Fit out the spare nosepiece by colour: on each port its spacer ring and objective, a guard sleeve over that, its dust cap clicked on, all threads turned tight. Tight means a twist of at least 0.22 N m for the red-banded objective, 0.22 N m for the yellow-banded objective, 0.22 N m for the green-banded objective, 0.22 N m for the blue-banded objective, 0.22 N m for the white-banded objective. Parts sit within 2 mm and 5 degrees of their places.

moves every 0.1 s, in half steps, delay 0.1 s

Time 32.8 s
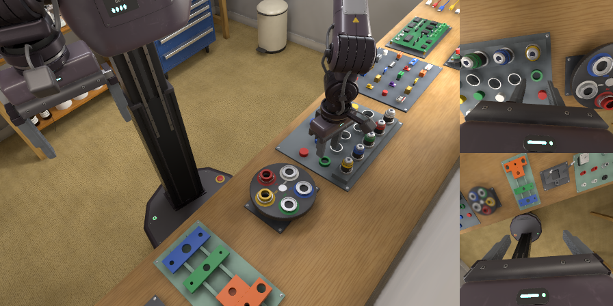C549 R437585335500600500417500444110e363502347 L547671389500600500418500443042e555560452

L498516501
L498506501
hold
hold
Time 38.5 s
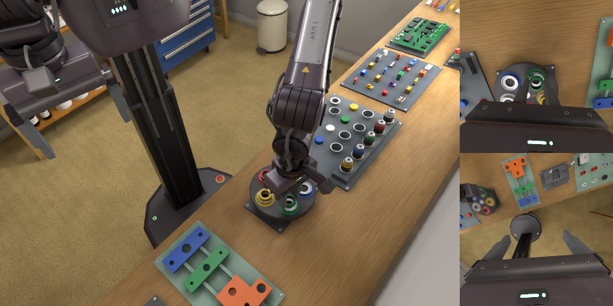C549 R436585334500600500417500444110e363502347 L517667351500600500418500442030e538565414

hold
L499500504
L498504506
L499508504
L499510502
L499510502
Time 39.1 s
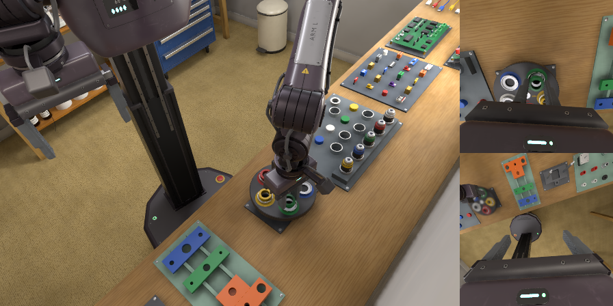C549 R436585334500600500417500444110e363502347 L517668351500600500418500442030e537565414

L499506504
hold
L499502504
hold
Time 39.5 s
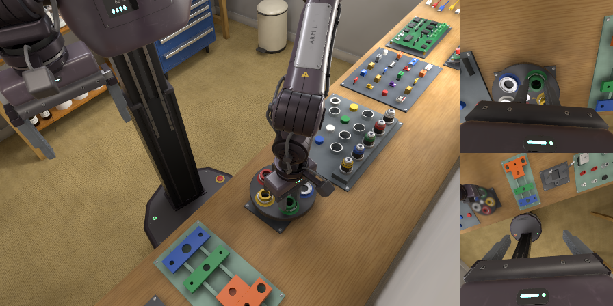C549 R436585334500600500417500444110e363502347 L517670351500600500418500442030e537566414

hold
L498500506500500500512
hold
hold
hold
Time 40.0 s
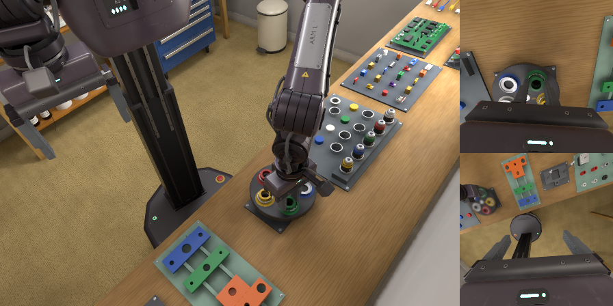C549 R436585334500600500417500444110e363502347 L517670351500600500418500442030e537566414

hold
hold
hold
L501486502
L501474504
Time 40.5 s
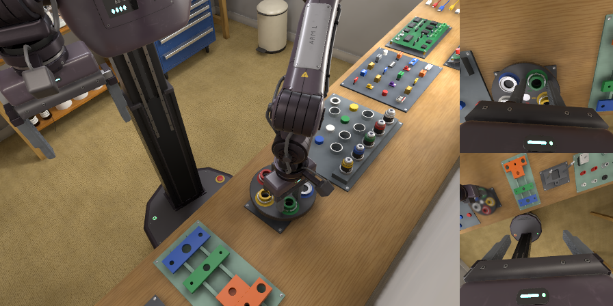C549 R436585334500600500417500444110e363502347 L517670351500600500418500442042e537566414

L505466514e512478509
L510466530e520476518
L519478553
L526494573
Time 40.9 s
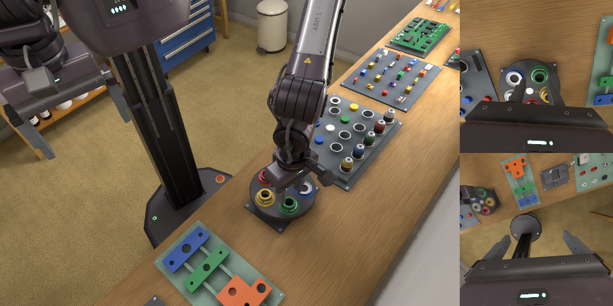C549 R436585334500600500417500444110e363502347 L518663354500600500418500442042e541562417

L534498586
L538500595
L537500599e535490584
L535500599e529484585
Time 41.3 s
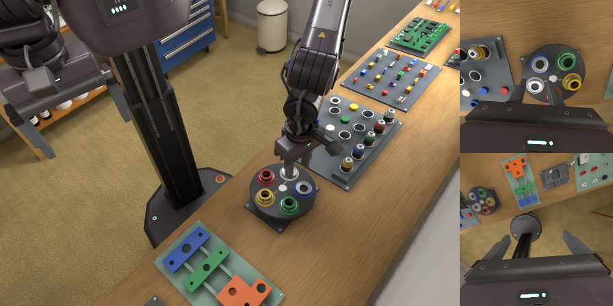C549 R437585334500600500417500444110e363502347 L525663372500600500418500442042e550560434

L536498597
L536498597
L536500597
L536500597
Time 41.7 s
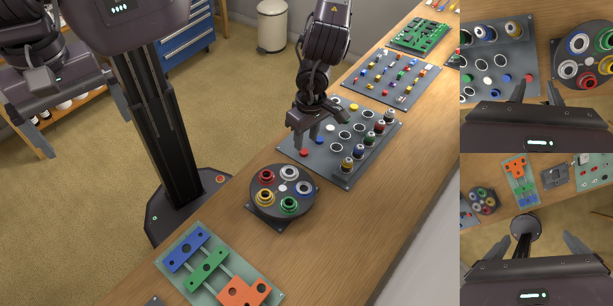C549 R437585335500600500417500444110e363502347 L534663394500600500418500442042e556557455

L534500594
L531500589
L526498578
L523498567
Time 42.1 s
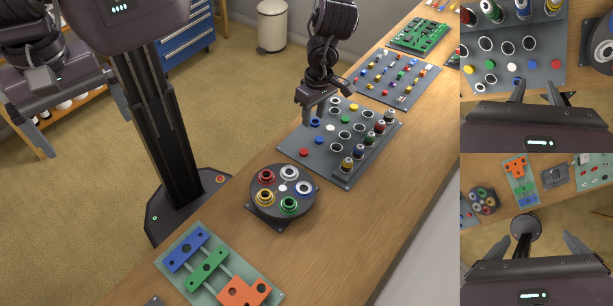C549 R437585335500600500417500444110e363502347 L542663415500600500418499442042e554556478

L517502550
L513506537
L508522523
L505538514
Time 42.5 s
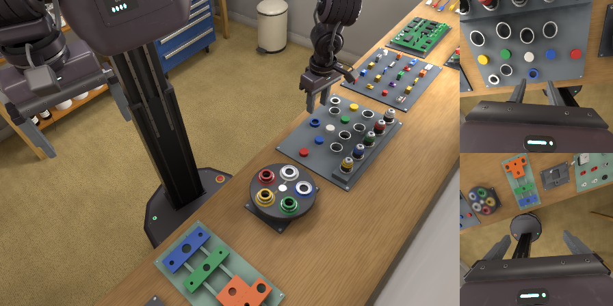C549 R437585335500600500417500444110e363502347 L546664426500600500418500442042e551555490

L500544506
L498540501
L498526501
L498514501
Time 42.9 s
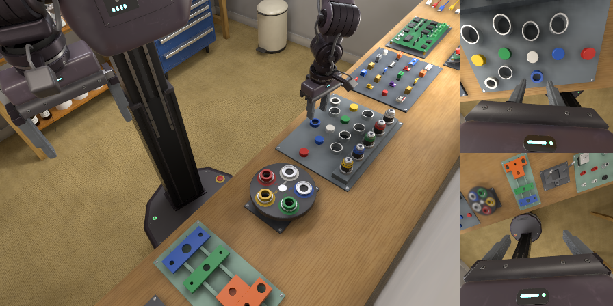C549 R437585335500600500417500444110e363502347 L547673428500600500418500442042e552557487

hold
hold
hold
hold
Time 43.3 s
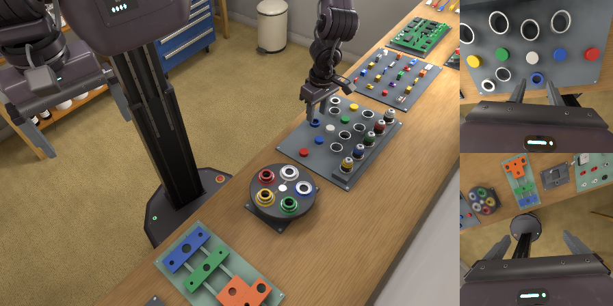C549 R437585335500600500417500444110e363502347 L547675428500600500418500442042e552557486

hold
hold
L496498499
Le505494491
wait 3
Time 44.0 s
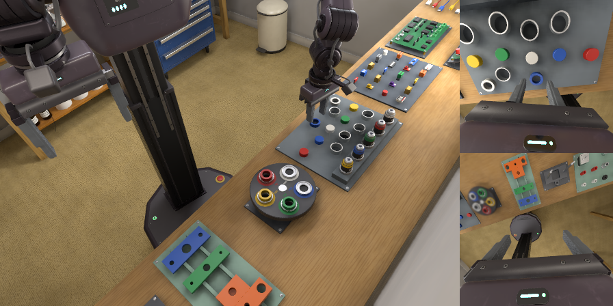C549 R437585335500600500417500444110e363502347 L547675428500600500418500442042e552557485

L498518501
L498534501
L498530501
L498518499
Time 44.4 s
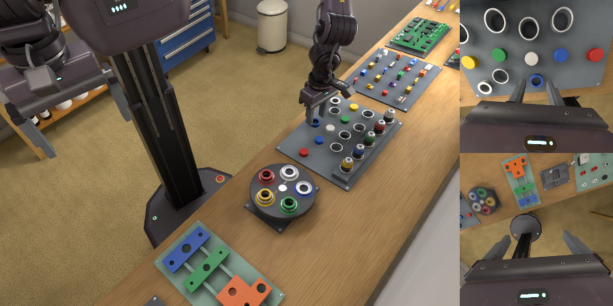C549 R437585335500600500417500444110e363502347 L547679428500600500418500442042e553558483

L498508499
hold
L498498501
L498498501500500500460
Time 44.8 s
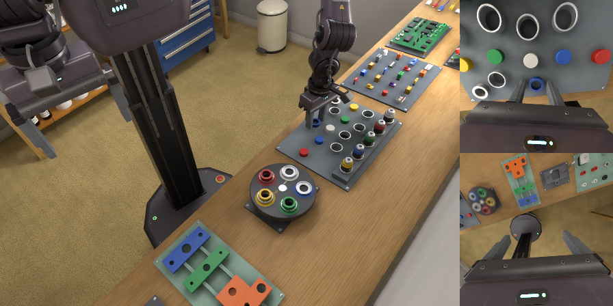C549 R437585335500600500417500444110e363502347 L547682428500600500418500442042e553559481

L498498501500500500460
L498498499500500500460
L498498499501500498462
hold
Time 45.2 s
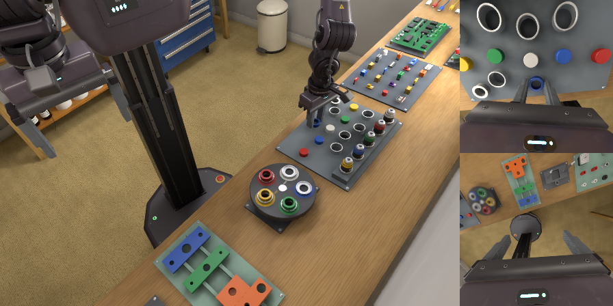C549 R437585335500600500417500444110e363502347 L547682428500600500418500442030e553559481

hold
hold
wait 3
L498488501
L496474499
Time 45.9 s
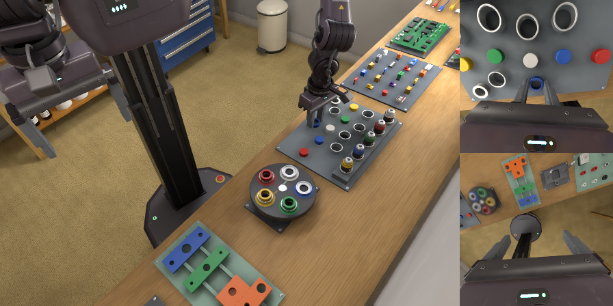C549 R437585335500600500417500444110e363502347 L547681428500600500418500442030e553559481

L494448486
L489428472
L481428447
L475442425
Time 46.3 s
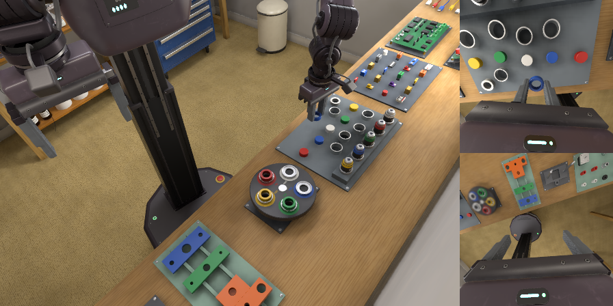C549 R437585335500600500417500444110e363502347 L546669423500600500418500442030e553557484

L472464407e519498410
L471486401e516500397
L470496398e507506392
L467498400e498508394
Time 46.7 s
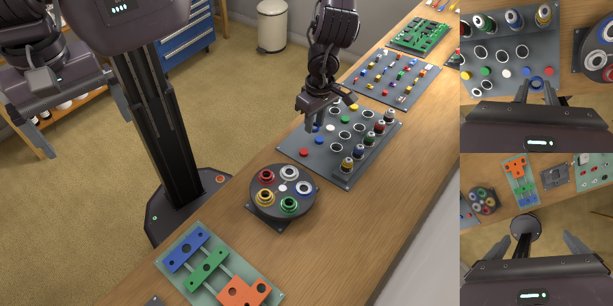C549 R437585334500600500417500445110e363502347 L540663402500600501418501442030e556556467

L467498402
L469498402
L470498407
L474498414
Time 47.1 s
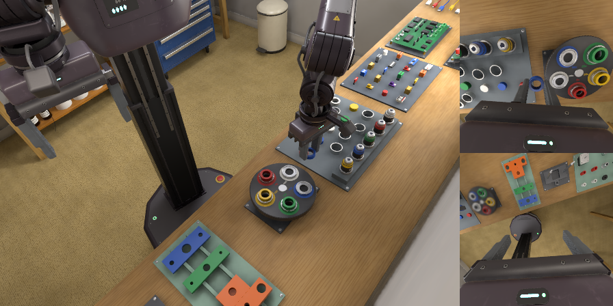C549 R437585335500600500417500444110e363502347 L533663380500600501418501442030e554558444

L478498428
L482498443
L488498461
L492498477e485498471
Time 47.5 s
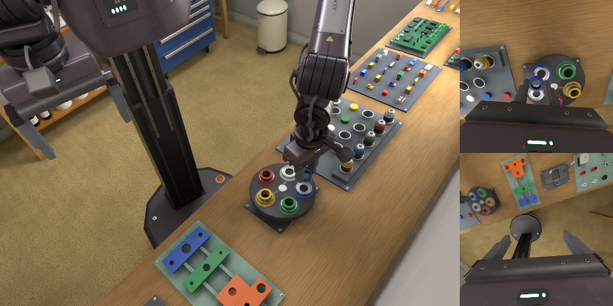C549 R436585334500600500417500444110e363502347 L528663364500600501418500442030e548561429

L495498488
L497500495
L498510501
L501520502
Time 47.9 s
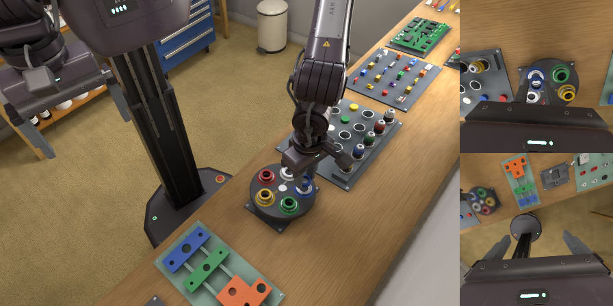C549 R436585335500600500417500444110e363502347 L527663361500600500418500442030e546560425

L501520502
L499514502
hold
hold
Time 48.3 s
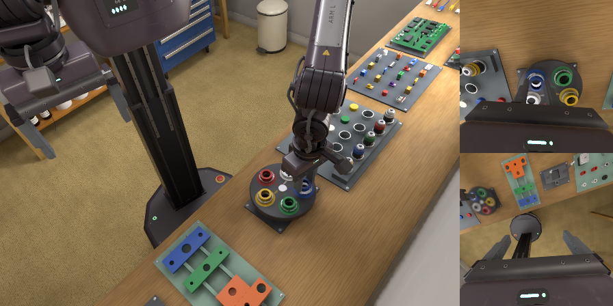C549 R437585334500600500417500444110e363502347 L528667361500600500418500442030e545563424

hold
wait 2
L501498504
hold
hold
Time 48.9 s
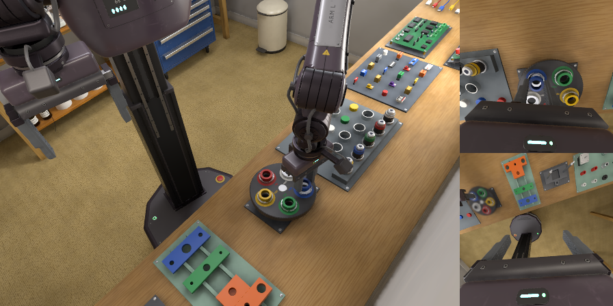C549 R436585334500600500417500444110e363502347 L528667362500600500418500442030e545563424

hold
L499502502
L499506502
L499510504
L499510504
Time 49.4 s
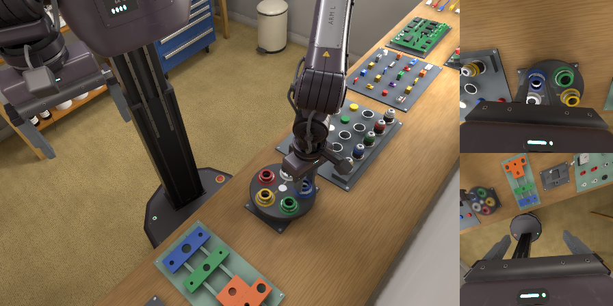C549 R436585334500600500417500444110e363502347 L528668362500600500418501442030e545563424

L499508502
L498506501
hold
hold
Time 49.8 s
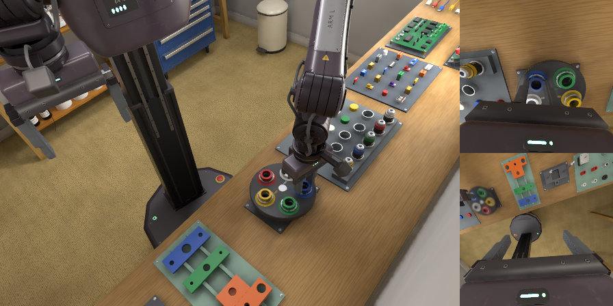C549 R436585335500600500417500444110e363502347 L528670362500600500418500442030e545564424

L499498502
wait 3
L499498502500500500512
hold
hold
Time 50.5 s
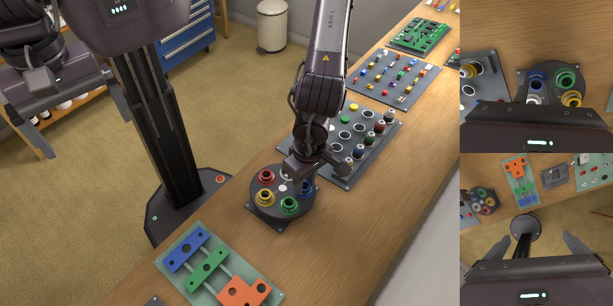C549 R436585334500600500417500444110e363502347 L528670362500600500418501442030e545564424

hold
hold
L499492504
L499482504
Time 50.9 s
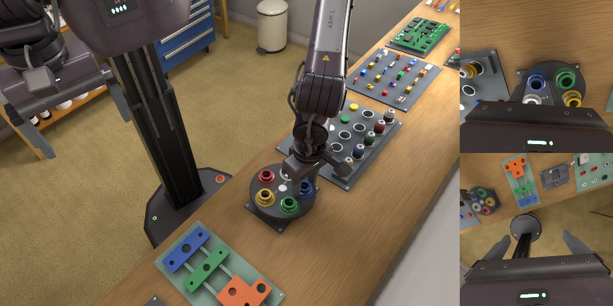C549 R436585334500600500417500444110e363502347 L528670362500600501418501442042e545564424

L503472513
L508466525
L519474545
L530488566
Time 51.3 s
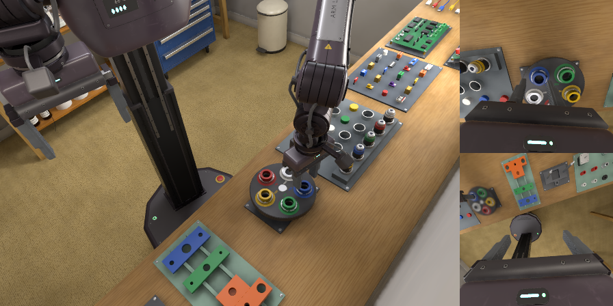C549 R436585334500600500417500444110e363502347 L529665364500600500418501442042e547561427

L537498585
L541500594e528486587
L541500598e522484587
L540498598e516488594
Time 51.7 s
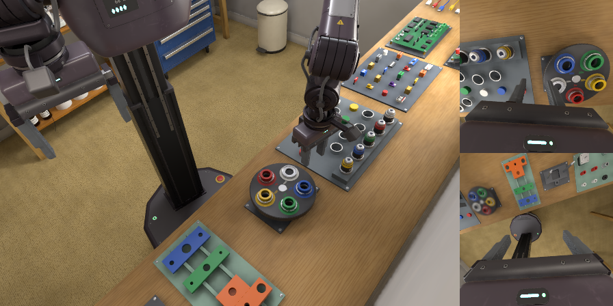C549 R437585335500600500417500444110e363502347 L537663381500600500418500442042e554559444

L540498598e509490596
L541500598500500500500e501490594
L540500596e494492590
L540500598e488490590
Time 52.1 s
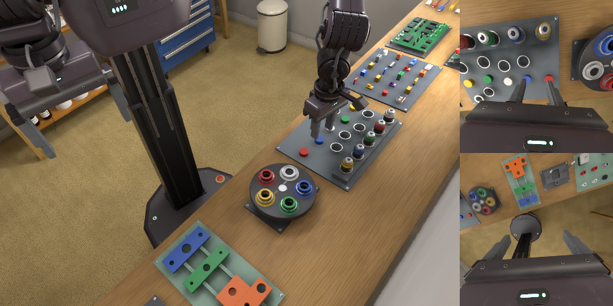C549 R437585335500600500417500444110e363502347 L546663403500600500418500442042e556556467

L542498597
L542498597
L539498594
L537498591
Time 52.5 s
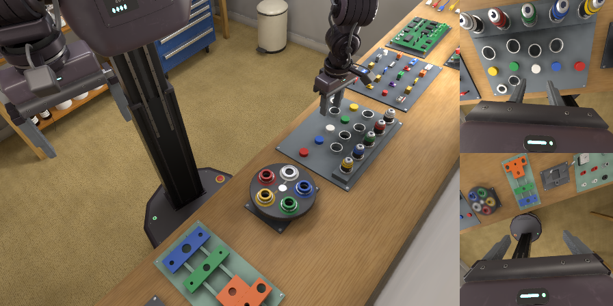C549 R437585335500600500417500444110e363502347 L556663425500600500418500442042e551554488

L534500582
L528500572
L523500558
L517500544
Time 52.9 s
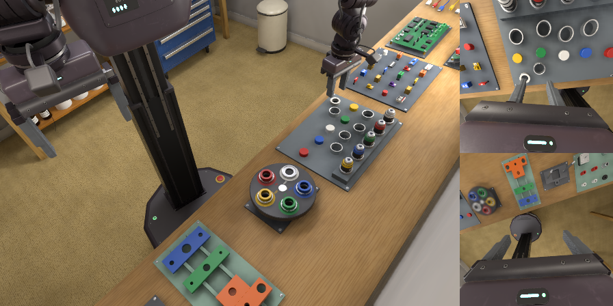C549 R437585335500600500417500444110e363502347 L564663443500600500418500442042e544553502

L511514528
L506532516
L500542508
L497542503
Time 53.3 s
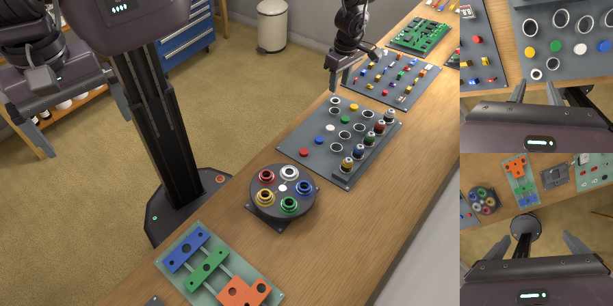C549 R437585335500600500417500445110e363502347 L567667450500600500418500442042e543553505

L498532501
L498516499
L496506499
hold
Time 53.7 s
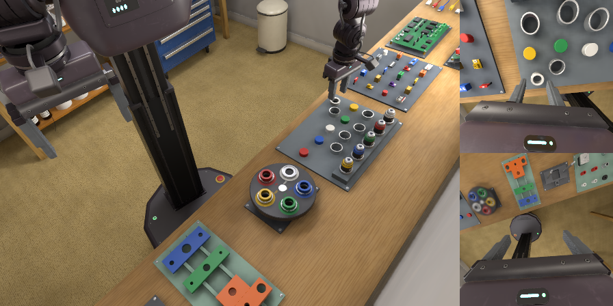C549 R437585335500600500417500444110e363502347 L567675451500600500418500442042e545554501

L498498501
hold
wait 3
L496498499
hold
